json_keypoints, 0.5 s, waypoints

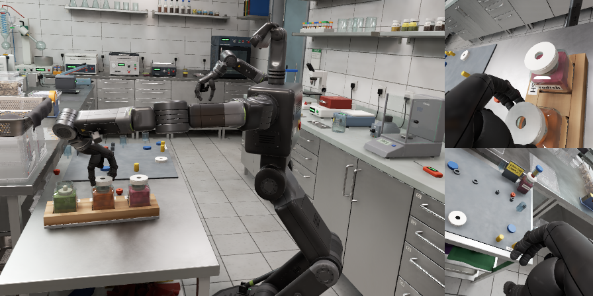R 399 -337 303, 0 0 -100, 97 25 0, 30, tips 15 25 125, 24 69 126, 6 69 125, -10 40 66, -21 39 60. L 452 470 134, 0 -1 -100, 27 96 -1, 52, tips 14 -12 125, 23 -79 125, 5 -78 125, -10 -43 56, -22 -41 51. Base. Camera -257 1510 585, 28 -92 -26, -95 -30 5
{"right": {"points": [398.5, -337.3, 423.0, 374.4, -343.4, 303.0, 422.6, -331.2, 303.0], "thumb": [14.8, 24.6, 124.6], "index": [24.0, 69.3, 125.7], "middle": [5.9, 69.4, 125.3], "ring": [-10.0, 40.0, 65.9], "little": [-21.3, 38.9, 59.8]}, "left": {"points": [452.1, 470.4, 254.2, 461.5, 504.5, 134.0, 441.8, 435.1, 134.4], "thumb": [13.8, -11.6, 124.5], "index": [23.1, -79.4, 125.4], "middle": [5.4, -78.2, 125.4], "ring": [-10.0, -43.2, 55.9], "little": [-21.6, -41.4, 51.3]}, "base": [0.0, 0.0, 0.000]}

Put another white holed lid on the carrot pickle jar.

{"right": {"points": [398.4, -337.1, 423.0, 374.2, -343.3, 303.0, 422.8, -330.9, 303.1], "thumb": [15.0, 24.3, 125.0], "index": [24.0, 69.4, 125.7], "middle": [5.8, 69.5, 125.4], "ring": [-10.3, 40.8, 65.3], "little": [-21.0, 38.9, 59.9]}, "left": {"points": [451.8, 470.8, 253.2, 463.7, 514.8, 133.1, 438.6, 426.3, 133.4], "thumb": [15.2, -1.4, 124.0], "index": [23.1, -91.5, 125.4], "middle": [5.9, -91.1, 125.5], "ring": [-10.0, -42.7, 58.9], "little": [-21.6, -40.4, 53.8]}}
